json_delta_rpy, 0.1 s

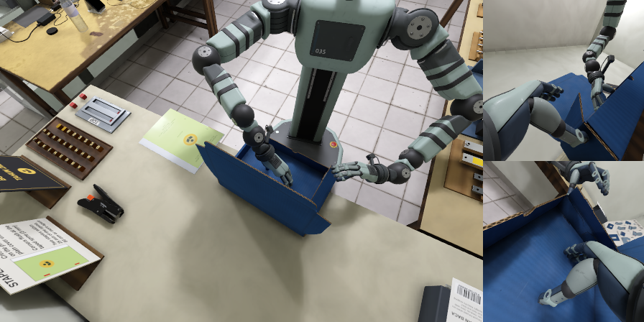R 508 -71 813, 3 1 -100, 35 94 2, 81, tips 13 -8 103, 17 89 104, 3 91 105, -10 90 102. L 486 111 883, 37 -83 -41, -16 37 -91, 81, tips 13 8 102, 18 -89 104, 3 -90 105, -11 -90 102. Base. Camera 887 -30 1606, -44 -21 -87, -31 95 -6

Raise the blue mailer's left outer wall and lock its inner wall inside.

{"right": {"grip": 0.87}, "left": {"position": {"x": -0.1, "y": 1.9, "z": -2.5}, "rotation": {"roll": -1.0, "pitch": -0.3, "yaw": -1.2}, "grip": 0.92, "thumb": {"thumb_x": -1.1, "thumb_y": 0.8, "thumb_z": -1.0}, "index": {"index_x": 0.0, "index_y": 4.7, "index_z": 1.0}, "middle": {"middle_x": 0.0, "middle_y": 3.0, "middle_z": 0.0}, "ring": {"ring_x": 0.0, "ring_y": 3.0, "ring_z": 0.0}}}
